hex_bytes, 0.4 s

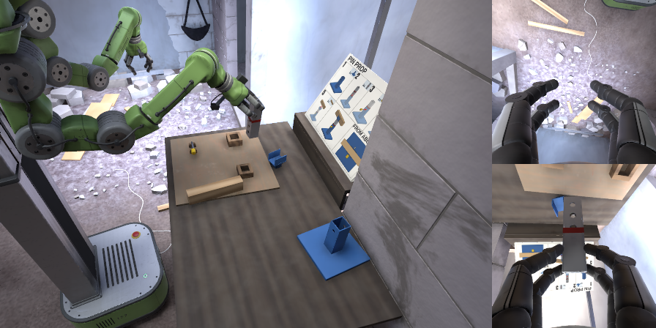R 34 545 884, 60 73 33, -40 -8 91, 27, tips 19 -21 146, 18 22 146, -18 22 146, -18 -21 146. L -508 651 1396, -10 98 18, -87 0 -50, 48, tips 18 32 147, 18 -32 147, -18 -32 147, -18 32 147. Base. Camera 825, 0 67 74, 100 -1 0

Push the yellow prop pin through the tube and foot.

800800800800800800E6A8008008008008008008008008008008008008008008008008008009EE8008008008008008008008008008008008007E71EF6F9
